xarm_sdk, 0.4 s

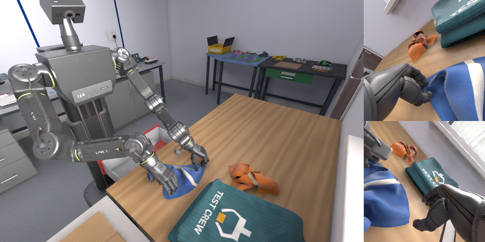R 645 -50 863, 0 0 -100, 97 26 0, 44, tips 13 11 104, 18 68 105, 3 68 105, -11 68 102, -23 70 92. L 644 162 792, 0 0 -100, -84 -55 0, 19, tips 13 -26 103, 18 -57 105, 3 -59 105, -11 -56 102, -23 -58 92. Base. Camera 965 -322 1412, -55 64 -54, 77 64 -3
right.set_servo_cartesian([644.7, -50.4, 862.5, -180.0, 0.0, 104.9])
right.set_gripper_position(463)
right.move_thumb(12.6, 11.3, 104.4)
right.move_index(17.6, 67.7, 105.0)
right.move_middle(3.3, 67.8, 105.4)
right.move_ring(-10.9, 67.5, 101.9)
right.move_little(-23.3, 70.2, 92.0)
left.set_servo_cartesian([643.9, 161.8, 792.3, -179.9, 0.1, -57.0])
left.set_gripper_position(203)
left.move_thumb(13.2, -26.0, 103.2)
left.move_index(17.6, -56.8, 104.6)
left.move_middle(3.4, -59.0, 104.5)
left.move_ring(-10.8, -56.4, 101.9)
left.move_little(-23.2, -58.5, 91.5)
base.move(0.0, 0.0, 0.0)

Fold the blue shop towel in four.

right.set_servo_cartesian([644.2, -50.1, 862.5, -179.9, 0.1, 104.9])
right.move_thumb(12.7, 11.1, 104.4)
right.move_index(17.6, 67.9, 105.1)
right.move_middle(3.3, 67.3, 105.4)
right.move_little(-23.2, 69.7, 92.0)
left.set_servo_cartesian([643.6, 161.9, 790.6, -180.0, 0.1, -57.0])
left.set_gripper_position(6)
left.move_thumb(13.7, -38.3, 100.2)
left.move_index(17.6, -47.6, 103.5)
left.move_middle(3.4, -52.7, 103.8)
left.move_ring(-10.8, -51.6, 101.9)
left.move_little(-23.2, -52.9, 91.5)
base.move(-0.1, 0.1, 0.0)
